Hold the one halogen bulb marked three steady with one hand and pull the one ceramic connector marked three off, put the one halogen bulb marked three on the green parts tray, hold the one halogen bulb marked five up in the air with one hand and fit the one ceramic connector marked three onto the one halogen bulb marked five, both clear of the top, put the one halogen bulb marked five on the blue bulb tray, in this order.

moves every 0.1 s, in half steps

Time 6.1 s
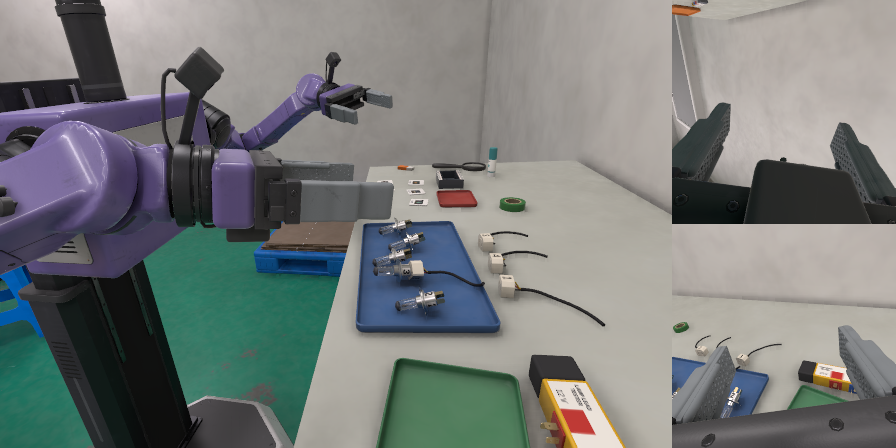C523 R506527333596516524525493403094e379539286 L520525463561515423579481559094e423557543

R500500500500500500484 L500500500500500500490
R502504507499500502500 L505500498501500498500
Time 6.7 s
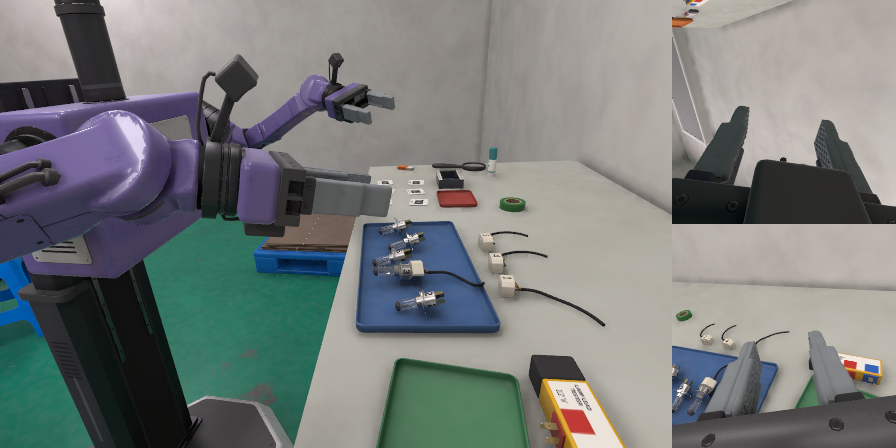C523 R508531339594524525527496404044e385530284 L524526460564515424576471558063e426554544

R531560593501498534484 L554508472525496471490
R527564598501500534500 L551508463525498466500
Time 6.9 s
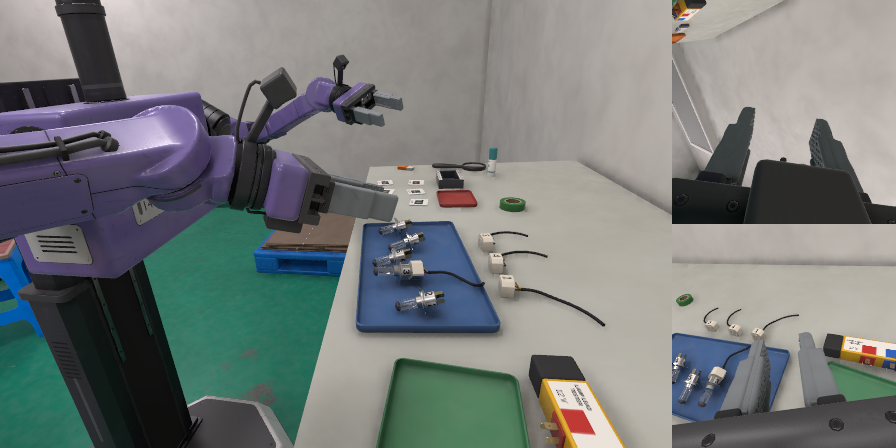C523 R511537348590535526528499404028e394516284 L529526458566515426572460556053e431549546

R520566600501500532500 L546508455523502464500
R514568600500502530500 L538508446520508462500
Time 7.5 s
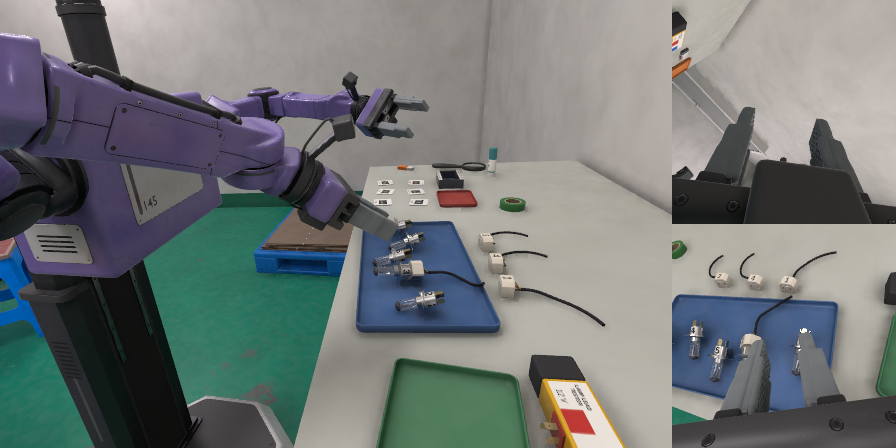C523 R515558379575562523523508403028e427495299 L540529440561504421555426539053e447525545

R492572595501512528500 L505514425508524465500
R490570590499514527500 L500516428506524466500
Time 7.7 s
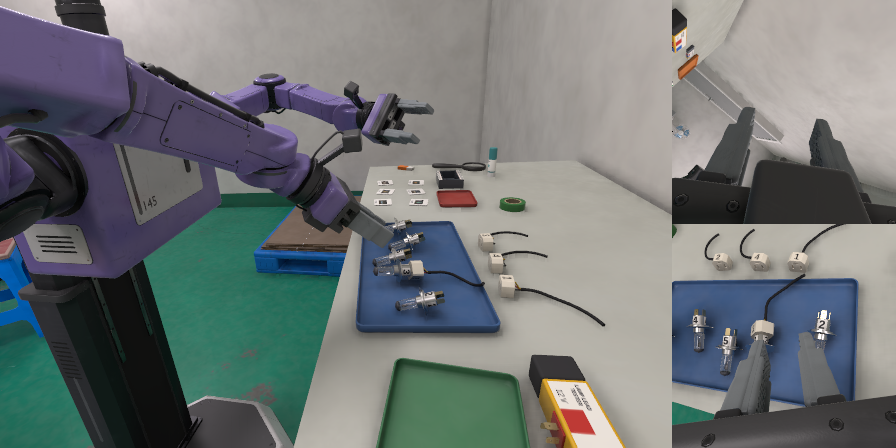C523 R515565387570568520518510402028e437493308 L540530433556500417548419533053e453516541

R488568583500516525500 L495518430504526470500
R490556564499516521500 L493516442502522475500
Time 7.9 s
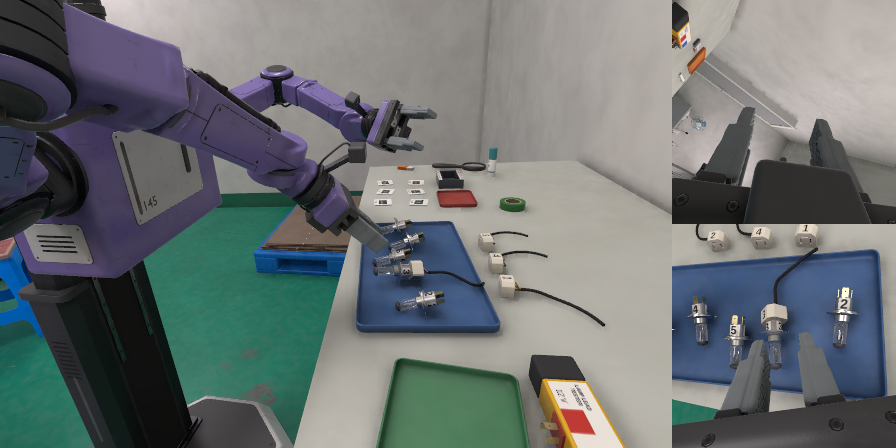C523 R514572395565574515511511401028e445493316 L540532426548496413543414528053e459511537

R493540544499512515500 L491510459502516484500
R496522524499506508500 L493506476500508489500
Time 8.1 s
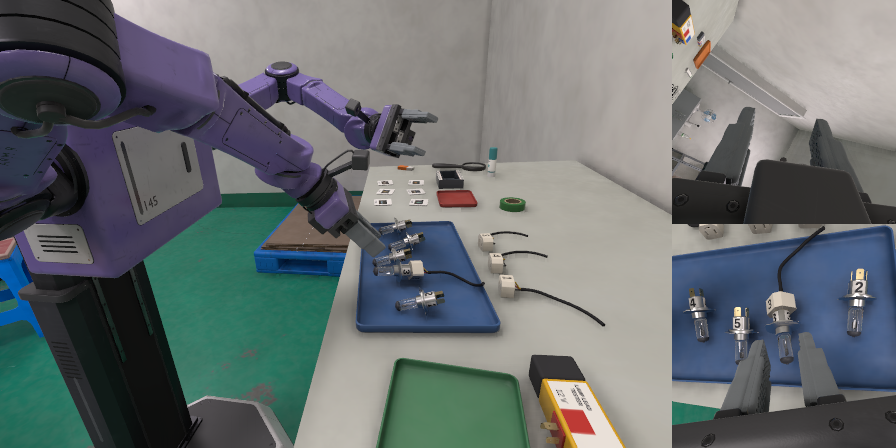C523 R513575399563577513507511401028e450494322 L539533423544494410540412526053e463509533

L497500490499504496500
L499500497
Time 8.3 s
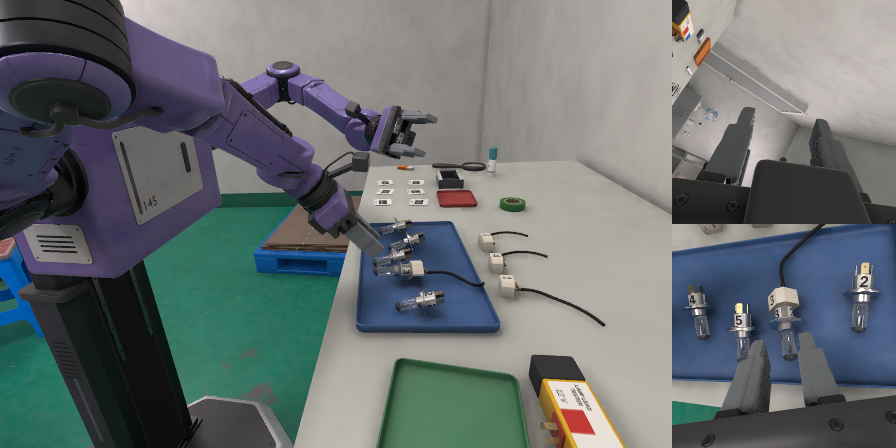C523 R513576400562577512507511401028e451495324 L539533422543493410539411526053e465509532

hold
hold
hold
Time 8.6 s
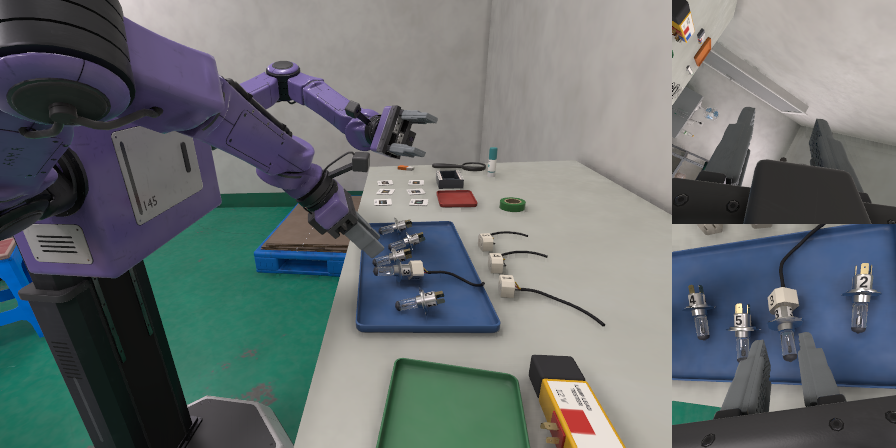C523 R513576399562577513507511401028e451495323 L539533422543493410539411525053e465509532

R502506501499500504500
R504516501499500510500
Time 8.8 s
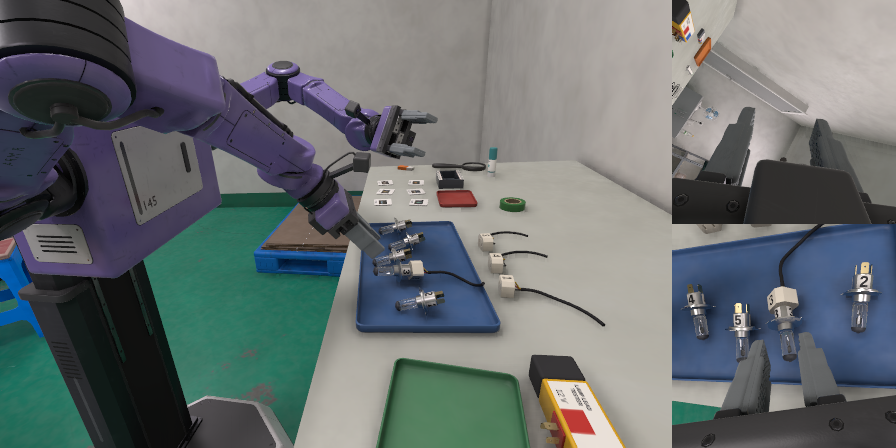C523 R513576399561578512507510401028e451495324 L539533422543493410539411525053e465509532

R506532502499498521500
R508544503500498530500
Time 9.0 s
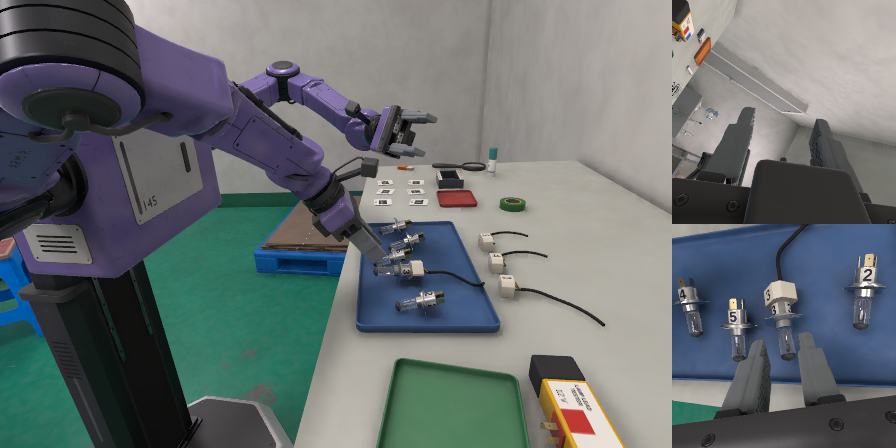C523 R514580400555583512506510401028e452496324 L539533422543493410539411525053e465509532

R509548503500498530500
R511546506500498525500
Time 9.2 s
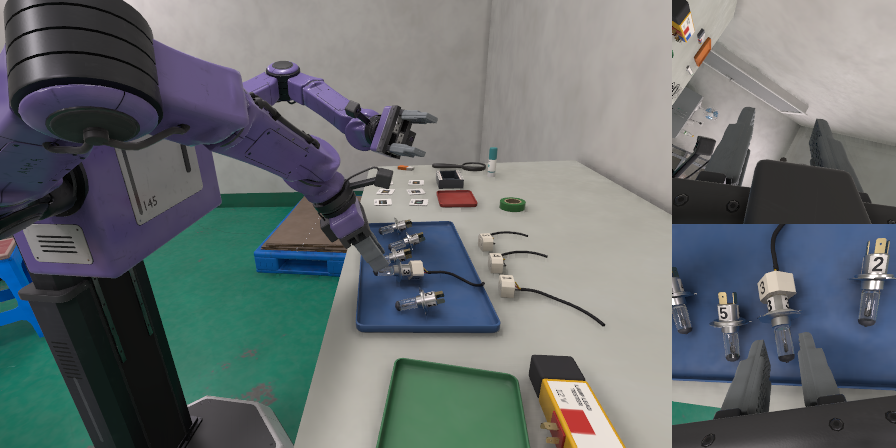C523 R515585400546588512506511401028e454499326 L539533422543493410539411525053e464509532

R511538504499498515500
R511532504
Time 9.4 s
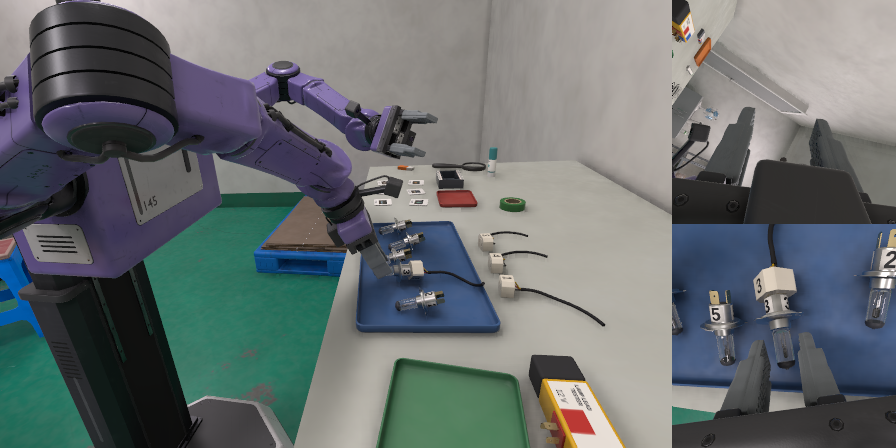C523 R516588401542590512506511401028e456502327 L539533422543493410539412525053e464509532

R509522503
R506514502500500500500
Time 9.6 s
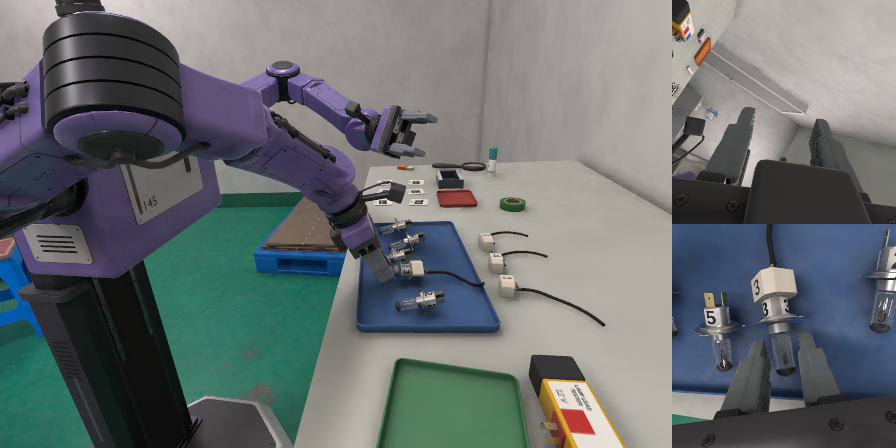C523 R517590401542590512506511401028e457503328 L539533422543493410539411525053e464509532

R502506501
hold
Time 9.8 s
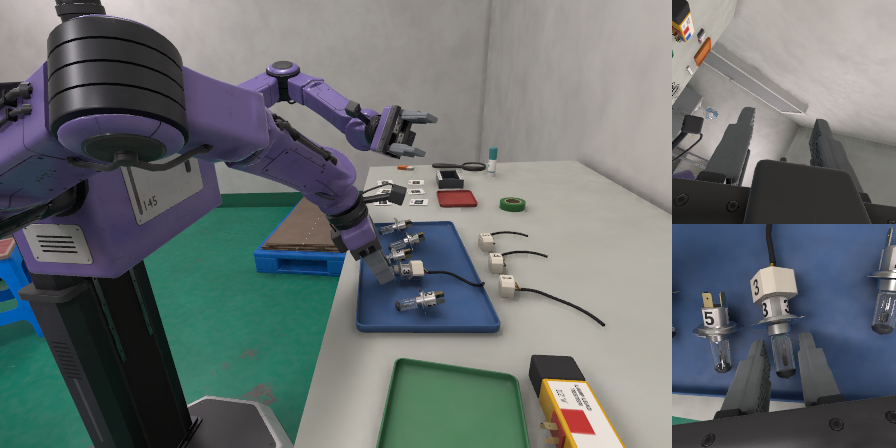C523 R517591401542590512506511401028e458504328 L539533422543493410539411525053e464509532

hold
R500500500500500500472
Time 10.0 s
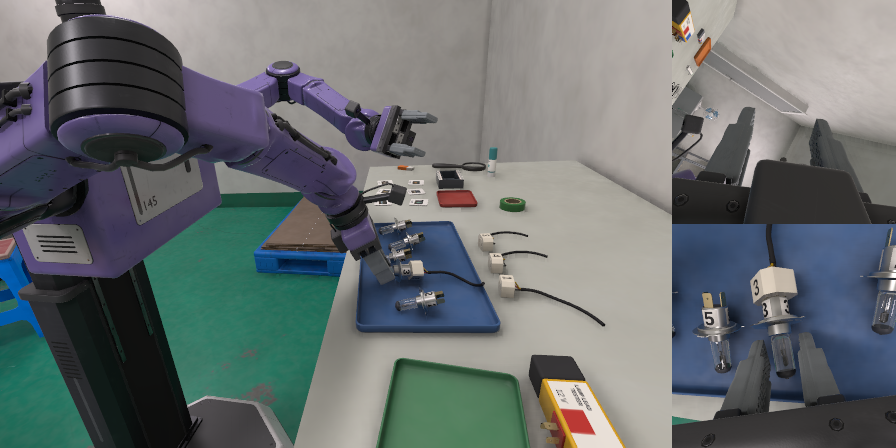C523 R517591401542590512506511401026e458504328 L539533422543493410539411525053e465509532

hold
hold
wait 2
